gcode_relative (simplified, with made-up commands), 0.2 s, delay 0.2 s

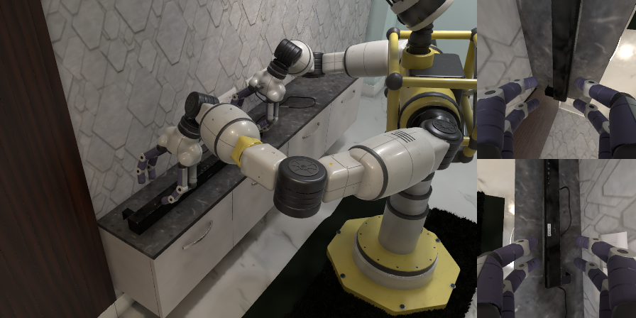R 714 -9 135, 43 23 -87, 88 -33 35, 86, tips 30 -56 234, 29 56 234, -29 56 235, -29 -55 235. L 898 488 135, 43 22 -87, -88 33 -35, 85, tips 29 55 235, 29 -56 234, -29 -56 234, -29 55 234. Camera 314 1579 1119, 22 -78 -58, -96 -26 0

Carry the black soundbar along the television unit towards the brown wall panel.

T1 G91 G1 X-30.7 Y11.7 Z15.7 A-0.2 B-0.9 C0.0 S85.3
T2 G91 G1 X-30.9 Y11.0 Z15.9 A-0.3 B-1.0 C0.1 S85.4
